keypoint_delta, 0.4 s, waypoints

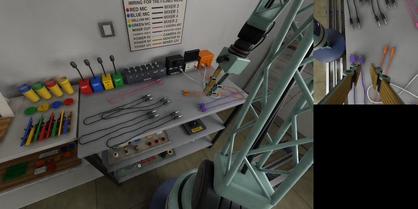R 317 502 570, -25 97 -2, -14 -2 99, 31. Base. Head -22 47. Camera 607, 0 74 68, 100 0 0

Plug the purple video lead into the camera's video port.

R495500480500496490491498488 B500500500
